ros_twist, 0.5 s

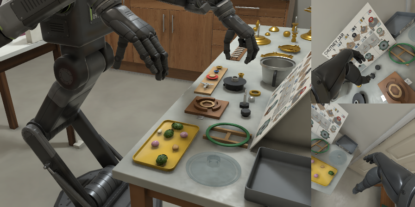R 424 -379 320, 0 0 -100, 100 0 0, 96, tips 15 -12 123, 21 106 124, 4 106 125, -13 107 122, -28 104 102. L 541 83 208, 0 0 -100, -99 15 0, 52, tips 15 -13 124, 24 -79 126, 6 -80 125, -10 -40 66, -21 -39 59. Base. Camera 766 -984 584, -40 80 -46, 90 44 -3

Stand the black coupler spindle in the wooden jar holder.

right_twist: {linear: {x: 0.000, y: 0.000, z: 0.000}, angular: {x: 0.00, y: 0.00, z: 0.00}}
right_gripper: {position: 0.096}
right_thumb: {thumb_x: 0.000, thumb_y: 0.000, thumb_z: 0.000}
right_index: {index_x: 0.000, index_y: 0.000, index_z: 0.000}
right_middle: {middle_x: 0.000, middle_y: 0.000, middle_z: 0.000}
right_ring: {ring_x: 0.000, ring_y: 0.000, ring_z: 0.000}
right_little: {little_x: 0.000, little_y: 0.000, little_z: 0.000}
left_twist: {linear: {x: 0.038, y: 0.094, z: -0.167}, angular: {x: 0.00, y: 0.00, z: -0.17}}
left_gripper: {position: 0.050}
left_thumb: {thumb_x: 0.000, thumb_y: 0.002, thumb_z: 0.000}
left_index: {index_x: 0.000, index_y: 0.001, index_z: 0.000}
left_middle: {middle_x: 0.000, middle_y: 0.000, middle_z: 0.000}
left_ring: {ring_x: 0.000, ring_y: 0.000, ring_z: -0.002}
left_little: {little_x: 0.000, little_y: 0.001, little_z: 0.001}
cmd_vel: {linear: {x: 0.000, y: 0.000}, angular: {z: 0.000}}
